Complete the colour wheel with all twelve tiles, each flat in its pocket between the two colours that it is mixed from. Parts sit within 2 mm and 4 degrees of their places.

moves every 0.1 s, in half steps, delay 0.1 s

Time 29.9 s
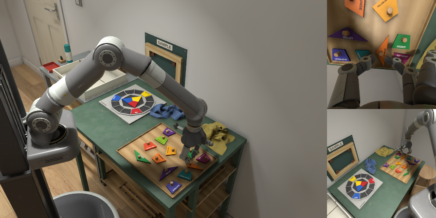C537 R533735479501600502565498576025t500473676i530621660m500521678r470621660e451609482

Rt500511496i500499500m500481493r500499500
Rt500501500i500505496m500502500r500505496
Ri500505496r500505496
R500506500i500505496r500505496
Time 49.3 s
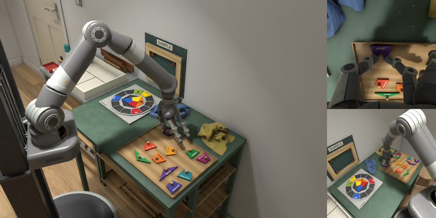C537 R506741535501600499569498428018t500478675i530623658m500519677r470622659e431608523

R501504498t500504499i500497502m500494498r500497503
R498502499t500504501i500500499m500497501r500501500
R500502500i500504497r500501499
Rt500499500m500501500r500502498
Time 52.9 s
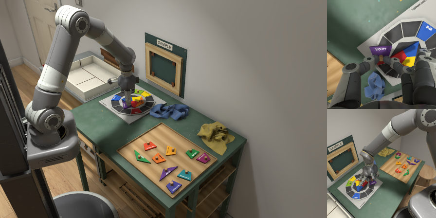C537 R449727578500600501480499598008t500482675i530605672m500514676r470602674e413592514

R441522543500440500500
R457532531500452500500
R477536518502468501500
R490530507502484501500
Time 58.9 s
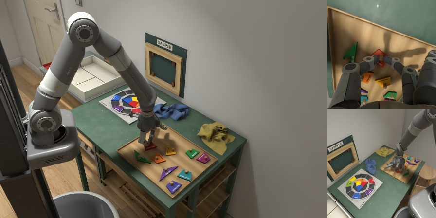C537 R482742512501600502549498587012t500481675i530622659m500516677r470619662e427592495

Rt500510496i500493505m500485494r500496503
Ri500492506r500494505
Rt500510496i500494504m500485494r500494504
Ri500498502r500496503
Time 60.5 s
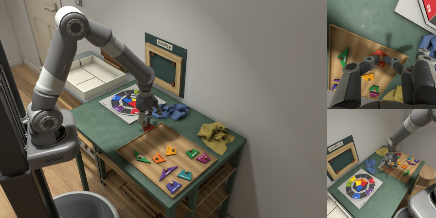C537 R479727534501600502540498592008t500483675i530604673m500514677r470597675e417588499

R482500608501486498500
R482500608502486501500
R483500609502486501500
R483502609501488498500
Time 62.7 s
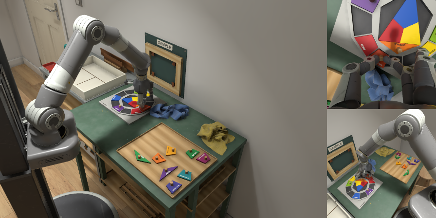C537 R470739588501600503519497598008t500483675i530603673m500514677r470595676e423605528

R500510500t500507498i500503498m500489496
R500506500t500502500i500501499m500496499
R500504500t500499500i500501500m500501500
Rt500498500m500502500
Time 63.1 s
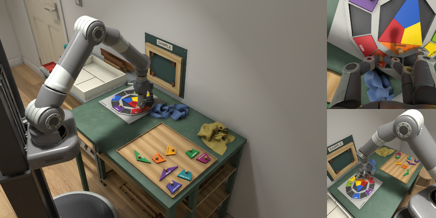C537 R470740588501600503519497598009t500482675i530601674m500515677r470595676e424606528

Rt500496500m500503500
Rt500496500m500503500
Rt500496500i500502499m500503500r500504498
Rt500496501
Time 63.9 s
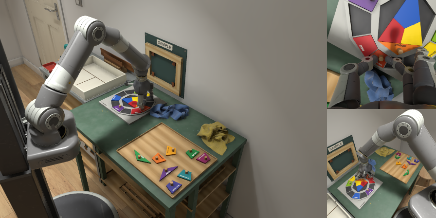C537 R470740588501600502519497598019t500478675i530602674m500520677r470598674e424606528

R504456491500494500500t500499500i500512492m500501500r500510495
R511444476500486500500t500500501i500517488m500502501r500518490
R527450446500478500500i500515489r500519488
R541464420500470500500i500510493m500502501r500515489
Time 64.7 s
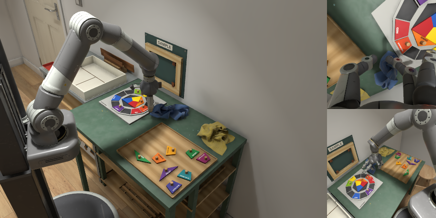C537 R484727560500600503477497597023t500475676i530621661m500522678r470624658e427596506

R552502394498452499500i500505496
R552500394497450501500
R552500394499450502500i500502498
R552500394500452500500r500501499
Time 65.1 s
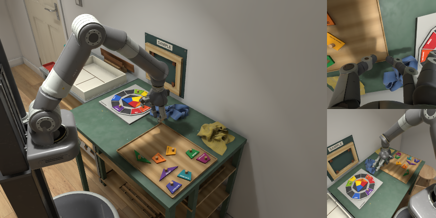C537 R496727536499600502443497582024t500475676i530623658m500522678r470624658e432595494

R552500394498452499500
R552500394498454499500
R552508396500458500500
R550518400500462500500i500503497r500502498e527518460
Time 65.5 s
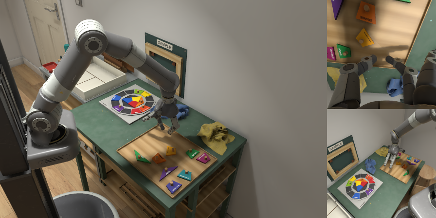C537 R507728513498600502418497557024t500475676i530623659m500522678r470623658e437596481

R538528425498470499500e528520473
R523536455498480499500e528520482
R512532479498490499500
R503524493498496499500
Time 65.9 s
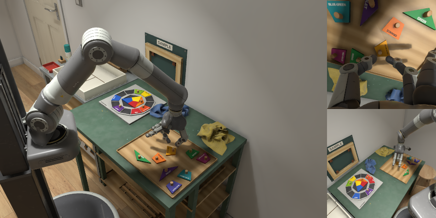C537 R513734501498600501410497543024t500475676i530622659m500522678r470623659e442600477

R500514500
R497508501
hold
hold
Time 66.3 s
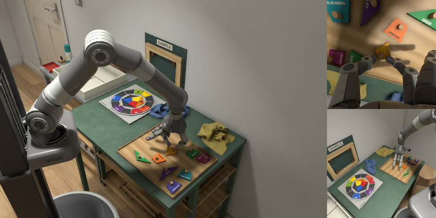C537 R513737501498600501409498542024t500475676i530622659m500522678r470623659e444602477

hold
R500510500t500502499i500502498m500497499r500501498
R500520500t500505498i500499500m500492497r500499501
R500524500t500502499i500502498m500498499r500502498
R500518500t500504499i500501499m500494498r500501499
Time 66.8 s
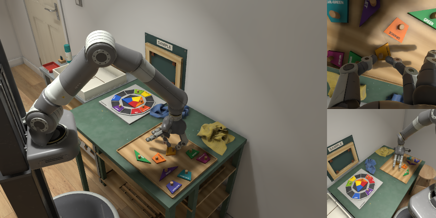C537 R513739501498600500409498542017t500477675i530620661m500518677r470620661e446603477

R500512500t500503501i500506495m500500502r500504496
R500508500m500499502
R500506500t500502501m500499502
Rm500501500
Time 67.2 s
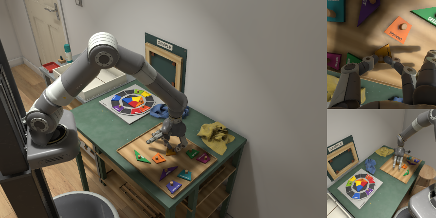C537 R513742501498600500409498542013t500480675i530623659m500517678r470620661e447604477

Rt500503499i500500499m500494498r500503497
R500500500t500508497i500496503m500487495r500500499
Rt500511496i500492506m500482493r500496503
Ri500492506r500494505
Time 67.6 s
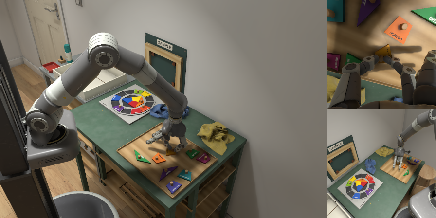C537 R513742501498600500409498542010t500481675i530620661m500514677r470619662e447604477

Rt500511496i500495504r500495504
Ri500498502r500496503
R500498500
R500492500i500499500r500497502
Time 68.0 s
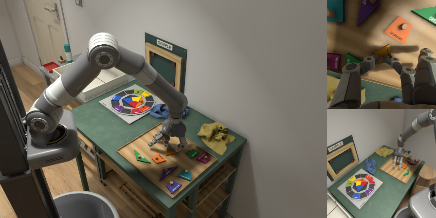C537 R513742501498600500409498542008t500482675i530609669m500514677r470611668e447604477

R500480500
R498462504500510500500i500497502
R495446511500520500500i500494504r500499500
R488436536500534500500
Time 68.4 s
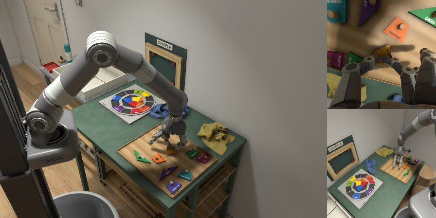C537 R513736501498600501412498547008t500482675i530608670m500514677r470608670e443600478

R479434561500546500500i500497501r500498501
R474448582500556500500r500495503
R469466593500560500500i500500499r500494504
R468482595500562500500i500496502r500495503
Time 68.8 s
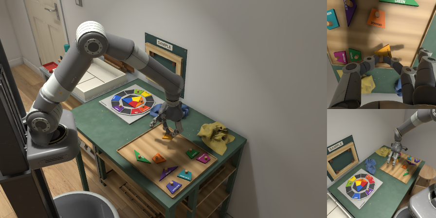C537 R508724516499600501435498576008t500482675i530603673m500514677r470605672e434595487

R469492593501562503500i500494503
R470496590501562503500i500494503r500500499
R472498586500560500500i500496502r500500499
R470500585500560500500i500497501r500499500
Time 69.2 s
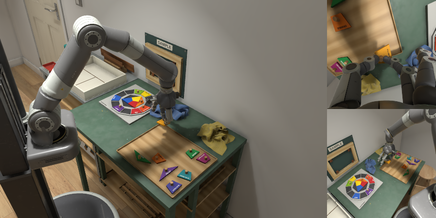C537 R502722534499600502471498596008t500482675i530598675m500514677r470601674e432595495

R471500583500562500500r500495502
R474500582500562500500
R473500584502562501500r500495502
R473500584503562499500
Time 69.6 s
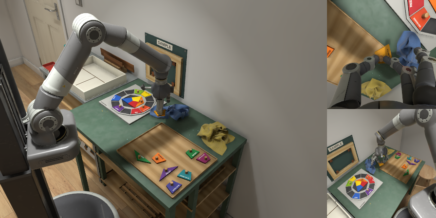C537 R495722555500600502524498597008t500482675i530595676m500514677r470597675e428597508

R472500582501562498500
R470500585500562500500
R470500585500562500500e475520561
R471500588500562500500
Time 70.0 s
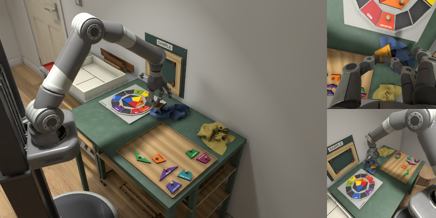C537 R489722574501600501566498575008t500482675i530595676m500514677r470595676e424601521

R469500592501562498500
R469504593503562499500
R467508597502562501500
R468524600500560500500
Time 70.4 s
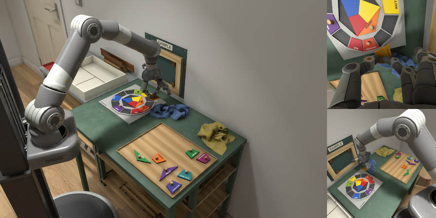C537 R483723594502600501593498536008t500482675i530595676m500514677r470595676e419608534

R468544595500558500500
R477554564501546498500
R490552531503530499500
R499538508503514499500
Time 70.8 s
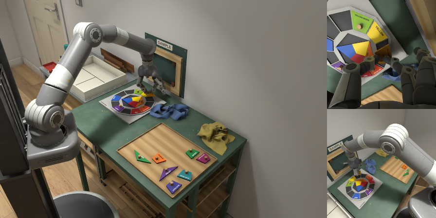C537 R477732611502600499600498498008t500482675i530595676m500514677r470595676e417620546

R502526501503504499500
R500514500
R501506498
hold
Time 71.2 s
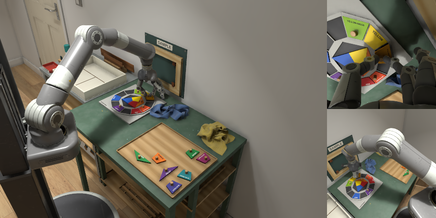C537 R477737612502600500600498494008t500482675i530595676m500514677r470595676e417621547

hold
hold
R500500500
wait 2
R498502499
R498506499
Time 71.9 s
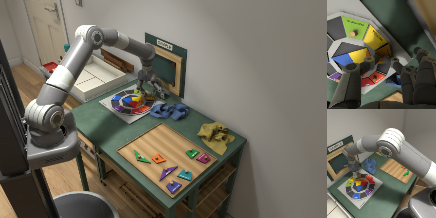C537 R477738612502600500600498494008t500482675i530595676m500514677r470595676e417621547

R500508500
R500510500
R500510500
R500510500t500508497m500488495
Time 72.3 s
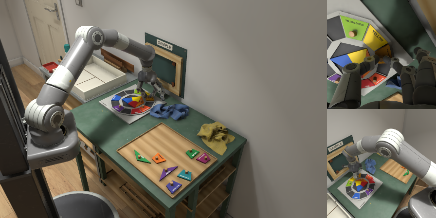C537 R477740612502600500600498494008t500482675i530595676m500514677r470595676e417622548

R501506498t500503499m500496499
R501502498t500499500m500501500
Rt500498500m500502500
R500502500t500497500m500503500
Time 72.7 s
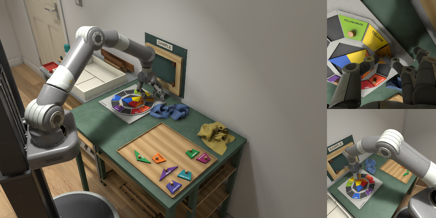C537 R477741612502600501600498494011t500481675i530595676m500516678r470595676e418622548

Rt500496500m500504500
Rt500494500i500514492m500507500r500514493
Rt500497500i500520489m500508500r500520489
R500498500t500498500i500520488m500507501r500520488
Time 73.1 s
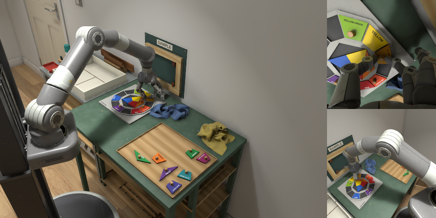C537 R477741612502600500600498494021t500476676i530605671m500521677r470606671e418623548

R500486500i500517488m500506501r500516489
R501472498i500511491m500502501r500511491
R502452495i500508494m500499500r500508494
R506436487i500504496m500497500
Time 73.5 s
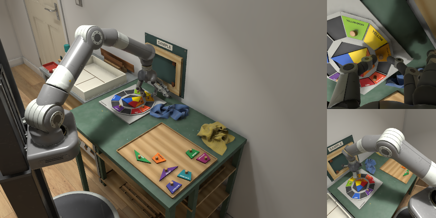C537 R477737612502600500600498494026t500476676i530621660m500525678r470621660e417621547

R520422465500502500500r500504496
R538422440r500502498
R552438418500504500500i500505496
R559460404i500505496
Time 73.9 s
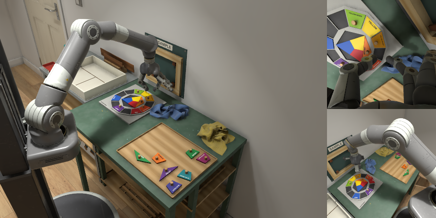C537 R484719600503600501600497492024t500476676i530620661m500523678r470624657e417609537

R564478397499504502500
R565488396
R565494396498504499500
R565498396498504499500
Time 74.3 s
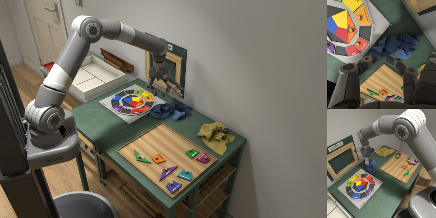C537 R498716577503600501599497489024t500476676i530625657m500522678r470624657e422604527

R566500394500504500500
R567500392499506502500
R566500394
R565500396498504499500
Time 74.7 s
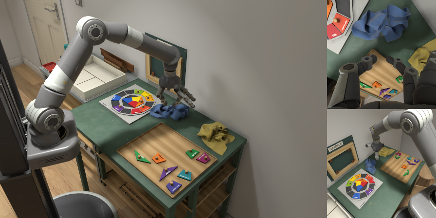C537 R513716553502600501599498486024t500476676i530625657m500522678r470624657e430603518

R565500396498506499500
R566500394e535510472
R566500394500504500500
R565500396500504500500
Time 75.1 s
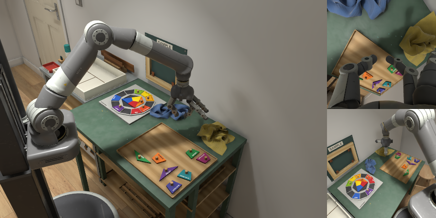C537 R525716532502600500599498483024t500476676i530625657m500522678r470624657e436604513

R565502396500504500500
R566504394498504499500
R565512396499504497500
R562524398501504498500
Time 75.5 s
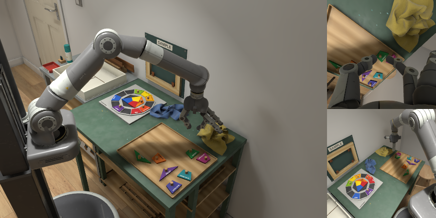C537 R541717506502600500598498480024t500476676i530625657m500522678r470624657e448611502

R558544406500504500500
R552564418498504499500
R533568447
R516560474501502498500
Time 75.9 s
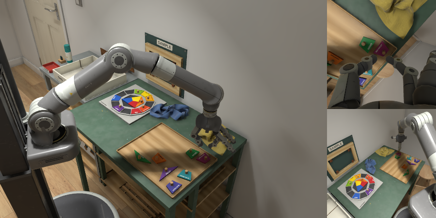C537 R552729488501600499597499478024t500476676i530625657m500522678r470624657e460622494

R506542492
R501528498
R499516502
R499508502
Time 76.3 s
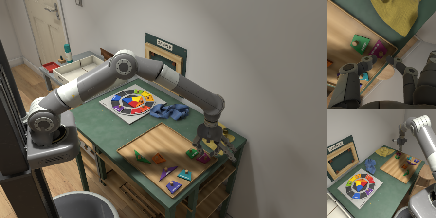C537 R552736487502600500597499477024t500476676i530625657m500522678r470624657e462625494

hold
hold
hold
R500510500
R500520500t500502500i500499501m500495499r500499501
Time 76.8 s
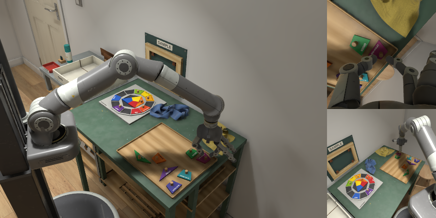C537 R553737487502600500597498477024t500476676i530625657m500522678r470624657e462626494

R500522500t500503500i500500499m500497500r500501500
R500518500t500502500i500499500m500496499r500499501
R500512500t500506498i500497503m500492497r500496504
R500508500t500504500i500503497m500496500r500499500
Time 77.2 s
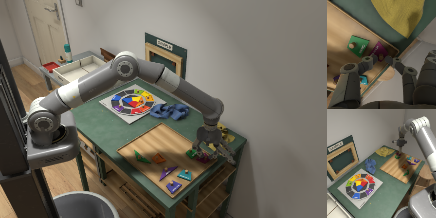C537 R552741487502600500597498477018t500478675i530621661m500519677r470624658e463628494

R500504500m500498501r500502498
R500504500t500498501m500503502
Rt500502499i500499501m500495498r500500501
Rt500506497i500493506m500489495r500493506
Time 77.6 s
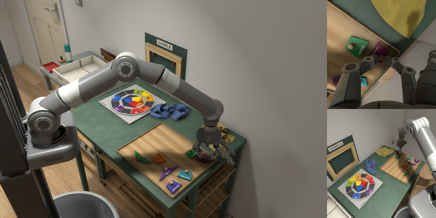C537 R553742487502600500597498477013t500481675i530624657m500516678r470624657e463628494

Rt500509496m500485493
Ri500492506m500487495r500490508
Rt500509497i500492506m500487495r500493505
Ri500492506r500496503
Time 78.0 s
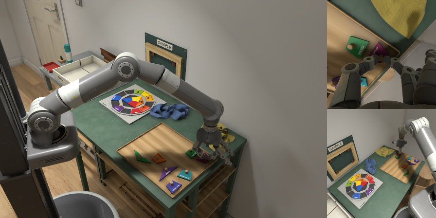C537 R553743487502600500597498477009t500482674i530616664m500514676r470612667e464628494

R500498500i500492505r500498501
R500492500i500492505
R500480500i500492505m500486495
R500462500i500492505r500496502
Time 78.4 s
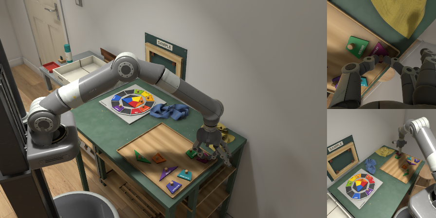C537 R553742487502600500597498477009t500482674i530607670m500514676r470608670e463628494

R497442501500496500500t500509497i500492504r500494503
R492422503500488500500
R482406510500478500500r500494503
R464400521500470500500i500497501r500494503
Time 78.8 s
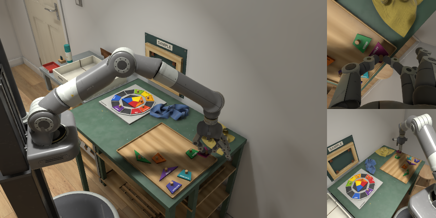C537 R552730488502600500598498481008t500482675i530598675m500514677r470603672e460622493

R444402532499466502500
R426416541499464502500m500486494r500495502
R412432548499462502500
R405450555499458502500
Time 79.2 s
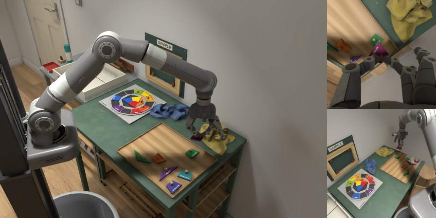C537 R538707496503600501599497510008t500482675i530595676m500514677r470596676e441601493

R400462560499456502500
R399474564499456502500
R398480566499454502500
R398488570498454504500
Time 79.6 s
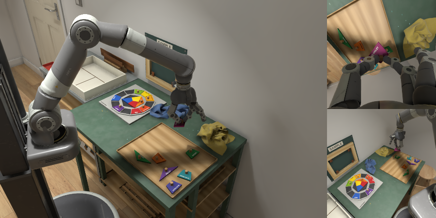C537 R519700507503600501593496538008t500482675i530595676m500514677r470595676e427592493

R401494574498454504500
R404500575499452502500
R407500579501452503500
R408500581501452503500
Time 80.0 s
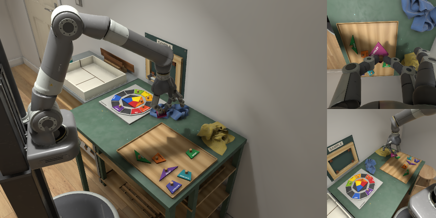C537 R495698526502600501570497572008t500482675i530595676m500514677r470595676e411584492

R413502586499452502500
R414506588499452502500
R417510590499454502500
R422514590502456501500
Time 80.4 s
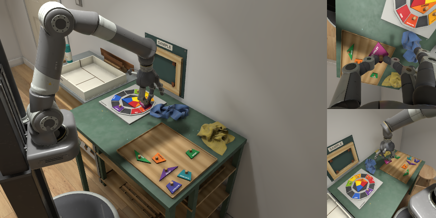C537 R476699545501600501539498592008t500482675i530595676m500514677r470595676e405582493

R424522591502456501500
R428534590502456501500
R431544589500458500500e510516546
R438560584499460502500e515522555
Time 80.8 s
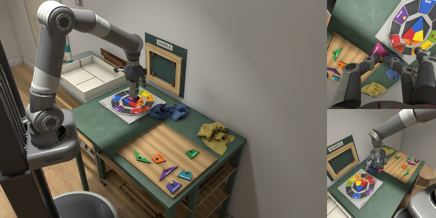C537 R459705565501600502506498600008t500482675i530595676m500514677r470595676e405584501

R445574574502464501500
R458592558502466501500
R470600541502468501500
R483588523502476501500
